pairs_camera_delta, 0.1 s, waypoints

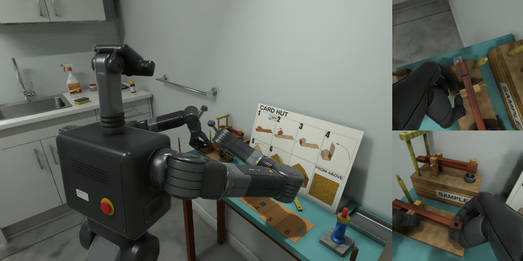R 133 112 1155, -28 60 75, 81 -27 52, 7, tips 15 32 124, 15 62 126, 7 45 63, -10 43 56, -22 42 51. L 62 91 1210, 66 73 18, 51 -26 -82, 4, tips 17 -33 107, 18 -59 107, 6 -44 63, -10 -42 57, -22 -41 51. Base. Camera 623, -5 -91 -41

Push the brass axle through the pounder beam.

R: position x=+0 y=+0 z=+0 rotation rx=-0.3 ry=+0.0 rz=+0.0 grip=-7 thumb thumb_x=+2 thumb_y=+8 thumb_z=-2 index index_x=+1 index_y=-9 index_z=-2 middle middle_x=+0 middle_y=+0 middle_z=+0 ring ring_x=+0 ring_y=-1 ring_z=+0 little little_x=+0 little_y=+0 little_z=+0 | L: position x=-1 y=+0 z=-1 rotation rx=-0.1 ry=+0.0 rz=+0.0 grip=-3 thumb thumb_x=+1 thumb_y=-2 thumb_z=-2 index index_x=+0 index_y=+2 index_z=+0 middle middle_x=+0 middle_y=+1 middle_z=+4 ring ring_x=+0 ring_y=+0 ring_z=+2 little little_x=+1 little_y=+1 little_z=+1 | base forward=+0 left=+0 turn_left=+0.0
